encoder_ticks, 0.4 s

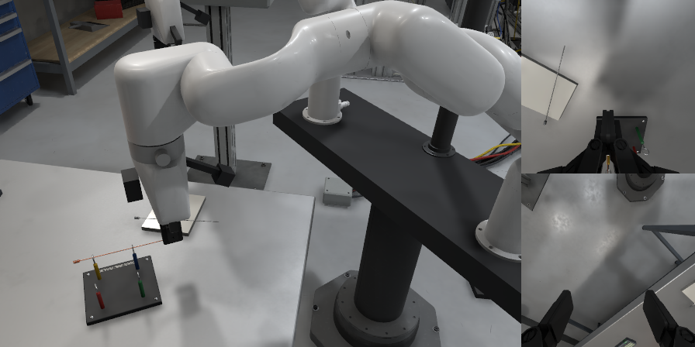R joints 106 -38 -82 103 -37 85 -149, 547 -309 178, 0 0 -100, 0 100 0, 89. L joints 21 53 -11 46 8 82 -176, 721 136 75, 0 0 -100, 16 99 0, 0. Camera 857 659 553, -41 -71 -58, -87 50 0
3255,1618,1120,3216,1621,3015,348,89,2287,2646,1928,2571,2142,2984,48,0

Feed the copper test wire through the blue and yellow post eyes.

3255,1618,1120,3216,1622,3015,347,89,2272,2711,1934,2459,2143,3029,52,0
